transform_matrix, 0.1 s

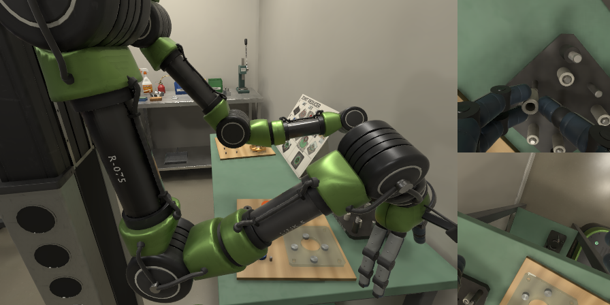R 515 -281 171, 17 -2 -98, -91 -38 -15, 126, tips 0 -75 146, 12 74 147, -12 74 147. L 680 39 73, -3 4 -100, 59 -81 -5, 6, tips 0 12 146, 12 -11 147, -12 -12 146. Base. Camera 191 -540 515, 13 90 -41, 99 -16 -3
right matrix: 0.368 -0.914 0.171 0.515 -0.926 -0.377 -0.025 -0.281 0.087 -0.149 -0.985 0.171; gripper: 0.126; thumb: 0.000 -0.075 0.146; index: 0.012 0.074 0.147; middle: -0.012 0.074 0.147
left matrix: 0.807 0.590 -0.028 0.680 0.590 -0.806 0.042 0.039 0.002 -0.050 -0.999 0.073; gripper: 0.006; thumb: 0.000 0.012 0.146; index: 0.012 -0.011 0.147; middle: -0.012 -0.012 0.146
base: 0.000 0.000 0.000

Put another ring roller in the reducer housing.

right matrix: 0.368 -0.914 0.171 0.515 -0.926 -0.377 -0.027 -0.281 0.089 -0.148 -0.985 0.171
left matrix: 0.807 0.590 -0.006 0.683 0.590 -0.807 0.028 0.039 0.012 -0.026 -1.000 0.073; gripper: 0.000; thumb: 0.000 0.006 0.144; index: 0.012 -0.006 0.145; middle: -0.012 -0.007 0.144
